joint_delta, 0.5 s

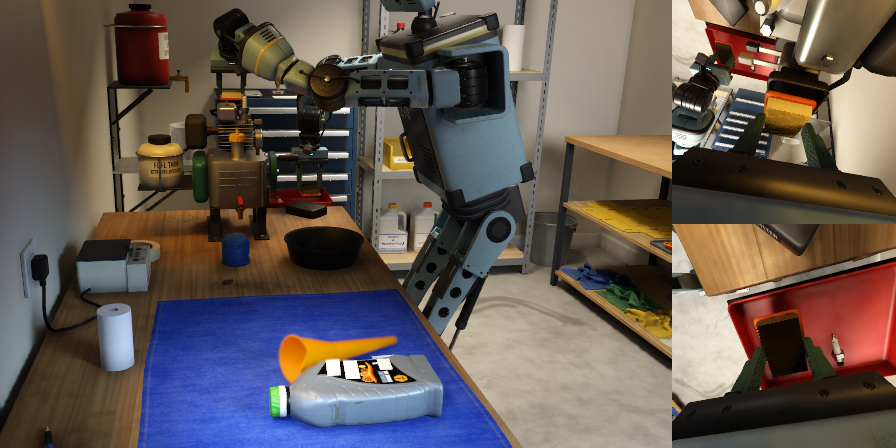R joints 102 61 -115 126 -113 68 -19, 344 -274 827, -1 0 -100, 100 0 -1, 51. L joints 102 -13 -31 46 62 -98 136, 594 -106 1150, -1 -57 -82, 100 -1 0, 51. Torso joints 461. Base. Camera 685 1890 1353, -19 -94 -29, -98 19 2

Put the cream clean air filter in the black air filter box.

R462481494466473474507499 L500500500501500500501498 B500500500
